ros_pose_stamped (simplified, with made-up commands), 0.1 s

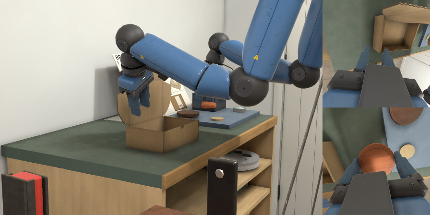R 523 -260 100, 26 -2 -97, -4 -100 1, 89. L 519 177 148, 17 -47 -87, -13 -88 46, 34. Base. Camera -188 1291 371, 49 -86 -17, -87 -50 1
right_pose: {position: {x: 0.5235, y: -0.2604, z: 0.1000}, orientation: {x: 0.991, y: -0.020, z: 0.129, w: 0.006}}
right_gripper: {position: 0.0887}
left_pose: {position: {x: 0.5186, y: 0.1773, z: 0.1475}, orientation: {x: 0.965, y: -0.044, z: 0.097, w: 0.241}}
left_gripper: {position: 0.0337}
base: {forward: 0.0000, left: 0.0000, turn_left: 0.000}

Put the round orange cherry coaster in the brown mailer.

right_pose: {position: {x: 0.5275, y: -0.2029, z: 0.0997}, orientation: {x: 0.991, y: -0.020, z: 0.130, w: 0.002}}
right_gripper: {position: 0.0808}
left_pose: {position: {x: 0.5187, y: 0.1770, z: 0.1476}, orientation: {x: 0.965, y: -0.044, z: 0.097, w: 0.241}}
base: {forward: 0.0001, left: 0.0000, turn_left: 0.000}
